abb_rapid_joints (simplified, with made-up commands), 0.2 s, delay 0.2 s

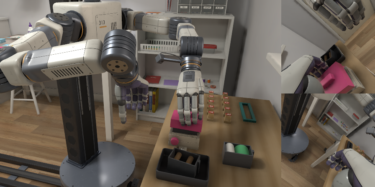R joints 65 68 -54 89 -62 100 97, 464 -363 911, 0 0 -100, -31 95 0, 62, tips 15 8 125, 21 86 125, 4 85 126, -12 86 122, -27 88 110. L joints 87 -7 -91 59 89 -46 -14, 595 -233 871, 17 -4 -98, -22 97 -7, 62, tips 15 -11 124, 21 -87 125, 4 -87 125, -13 -85 121, -28 -83 109. Torso joints 590. Base. Camera 784 -842 1218, -46 79 -40, 87 50 0
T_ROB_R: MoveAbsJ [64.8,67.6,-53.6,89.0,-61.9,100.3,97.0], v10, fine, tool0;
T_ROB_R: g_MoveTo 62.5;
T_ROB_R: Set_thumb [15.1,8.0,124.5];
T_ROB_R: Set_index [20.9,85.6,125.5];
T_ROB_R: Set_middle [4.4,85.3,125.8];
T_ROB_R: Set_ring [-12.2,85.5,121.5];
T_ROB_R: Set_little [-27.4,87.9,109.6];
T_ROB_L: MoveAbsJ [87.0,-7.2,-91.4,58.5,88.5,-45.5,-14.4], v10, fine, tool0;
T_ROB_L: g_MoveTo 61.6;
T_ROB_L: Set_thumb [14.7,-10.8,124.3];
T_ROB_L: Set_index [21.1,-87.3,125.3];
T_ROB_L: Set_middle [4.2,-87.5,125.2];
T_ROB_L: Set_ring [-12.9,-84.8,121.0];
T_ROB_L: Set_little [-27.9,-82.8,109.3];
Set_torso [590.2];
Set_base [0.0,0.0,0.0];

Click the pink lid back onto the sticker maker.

T_ROB_R: g_MoveTo 62.3;
T_ROB_R: Set_thumb [15.2,7.5,124.6];
T_ROB_R: Set_middle [4.4,85.1,125.8];
T_ROB_R: Set_ring [-12.1,85.5,121.6];
T_ROB_R: Set_little [-27.3,87.9,109.6];
T_ROB_L: MoveAbsJ [85.5,-7.4,-91.9,58.1,87.6,-44.5,-14.5], v30, fine, tool0;
T_ROB_L: g_MoveTo 47.0;
T_ROB_L: Set_thumb [15.7,-41.8,118.3];
T_ROB_L: Set_index [20.8,-69.4,123.6];
T_ROB_L: Set_middle [4.4,-76.7,123.5];
T_ROB_L: Set_ring [-12.5,-80.5,120.9];
T_ROB_L: Set_little [-28.0,-82.9,109.3];
